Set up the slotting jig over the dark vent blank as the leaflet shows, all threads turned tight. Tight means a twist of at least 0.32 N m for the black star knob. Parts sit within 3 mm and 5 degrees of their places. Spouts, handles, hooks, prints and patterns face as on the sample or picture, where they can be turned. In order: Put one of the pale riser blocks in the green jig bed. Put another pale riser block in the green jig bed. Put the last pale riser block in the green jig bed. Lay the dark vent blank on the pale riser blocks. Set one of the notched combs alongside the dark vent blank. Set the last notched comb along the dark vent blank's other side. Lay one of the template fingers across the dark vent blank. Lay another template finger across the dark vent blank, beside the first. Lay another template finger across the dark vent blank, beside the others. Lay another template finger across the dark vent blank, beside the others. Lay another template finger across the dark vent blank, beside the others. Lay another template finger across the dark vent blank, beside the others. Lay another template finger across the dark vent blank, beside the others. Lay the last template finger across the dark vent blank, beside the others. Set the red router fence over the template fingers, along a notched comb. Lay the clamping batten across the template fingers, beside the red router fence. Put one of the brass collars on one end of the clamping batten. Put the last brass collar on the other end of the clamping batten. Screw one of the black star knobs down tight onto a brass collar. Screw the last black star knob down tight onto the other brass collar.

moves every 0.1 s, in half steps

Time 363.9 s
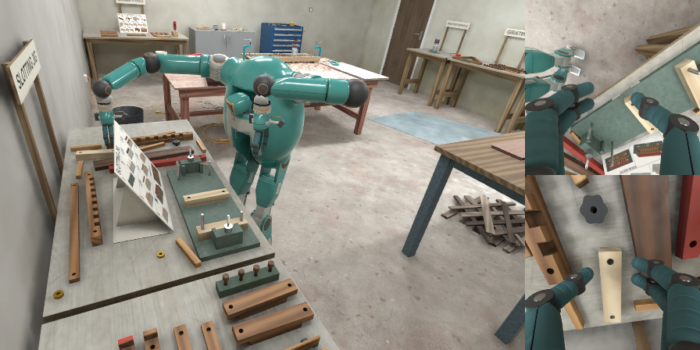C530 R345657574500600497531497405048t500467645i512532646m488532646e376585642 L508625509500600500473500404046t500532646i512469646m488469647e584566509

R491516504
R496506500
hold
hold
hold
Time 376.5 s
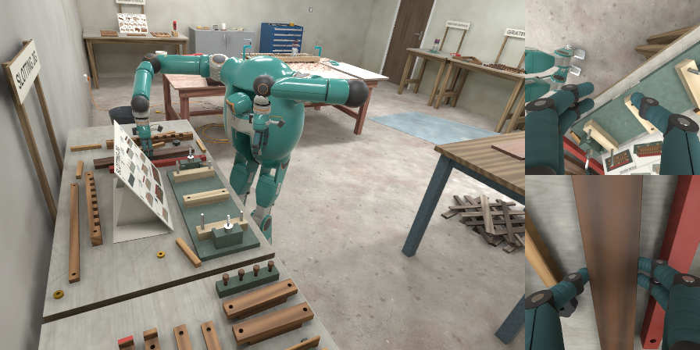C530 R382671575501600499549498413054t500465645i512536647m488536647e376586645 L508625509500600500473500404046t500532646i512469646m488469647e584567509

R513434498500528500500
R518430496500534500500
R521436495500536500500
R521440495500538500500
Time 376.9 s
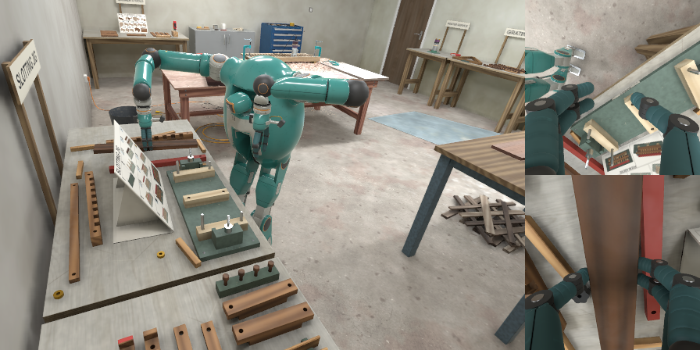C530 R385657574500600498530498405054t500465645i512536647m488536646e376580647 L508625509500600500473500404046t500532646i512469646m488469647e584567509

R521442495500538500500e502470496
R522444494501538498500e503470495
R523448495501538498500
R523446492500538500500
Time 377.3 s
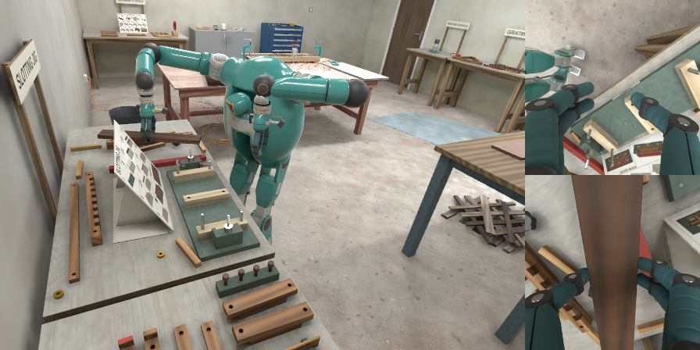C530 R391644573500600498498498400054t500465645i512536647m488536647e377574646 L508624509500600500473500404046t500532646i512469646m488469647e584567509

R524452493500538500500
R523454492500538500500
R524454490500538500500
R525454491502538501500
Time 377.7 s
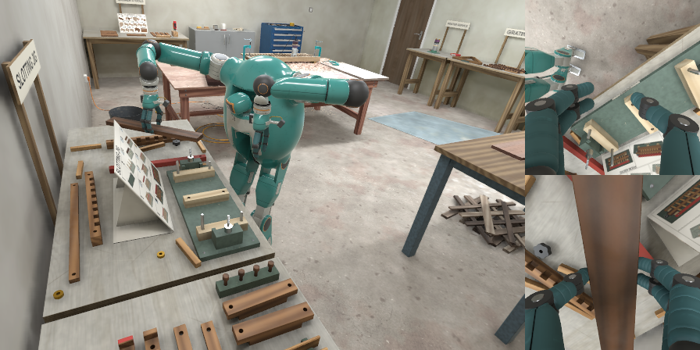C530 R396634571500600498469498405054t500465645i512536647m488536646e377570644 L508625509500600500473500404046t500532646i512469646m488469647e584567509

R525456491500538500500
R526458489500538500500
R526460489500538500500
R526462489500538500500e508476481
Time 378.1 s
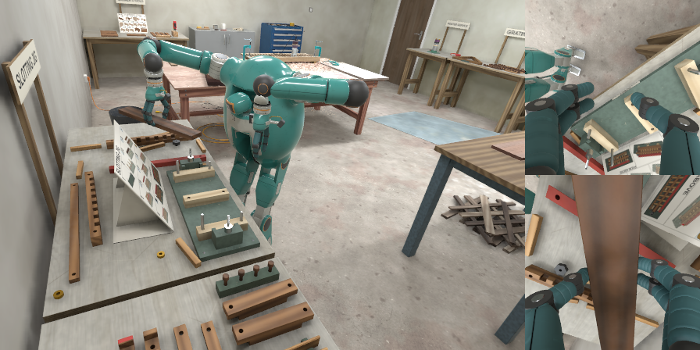C530 R402625569499600498444498417054t500465645i512536647m488536646e378567641 L508625509500600500473500404046t500532646i512469646m488469647e584567509

R526462489500538500500
R526464489500536500500
R524468490500532500500
R518478492501524498500
